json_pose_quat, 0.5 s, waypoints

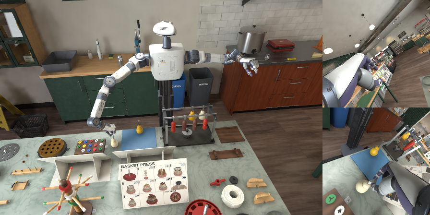R 493 -496 138, 0 0 -100, -38 93 0, 3, tips 15 33 124, 17 58 125, 7 44 64, -10 41 57, -22 41 51. L 498 540 619, 72 26 -64, -60 -22 -77, 17, tips 15 -24 124, 15 -69 126, 7 -43 74, -10 -40 66, -22 -39 60. Base. Camera 1625 -167 1274, -78 5 -62, 9 100 -3
{"right": {"position": [0.493, -0.496, 0.138], "rotation": [0.001, -0.193, 0.981, 0.000], "gripper": 0.003, "thumb": [0.015, 0.033, 0.124], "index": [0.017, 0.058, 0.125], "middle": [0.007, 0.044, 0.064], "ring": [-0.010, 0.041, 0.057], "little": [-0.022, 0.041, 0.051]}, "left": {"position": [0.498, 0.540, 0.619], "rotation": [0.345, -0.743, 0.519, -0.244], "gripper": 0.017, "thumb": [0.015, -0.024, 0.124], "index": [0.015, -0.069, 0.126], "middle": [0.007, -0.043, 0.074], "ring": [-0.010, -0.040, 0.066], "little": [-0.022, -0.039, 0.060]}, "base": [0.000, 0.000, 0.000]}

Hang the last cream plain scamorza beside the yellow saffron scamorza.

{"right": {"position": [0.466, -0.469, 0.178], "rotation": [0.011, -0.069, 0.998, -0.006], "gripper": 0.000, "thumb": [0.018, 0.047, 0.120], "index": [0.019, 0.044, 0.120], "middle": [0.007, 0.045, 0.064], "ring": [-0.011, 0.042, 0.057], "little": [-0.022, 0.042, 0.051]}, "left": {"index": [0.016, -0.070, 0.126], "middle": [0.006, -0.043, 0.074], "little": [-0.021, -0.039, 0.059]}}
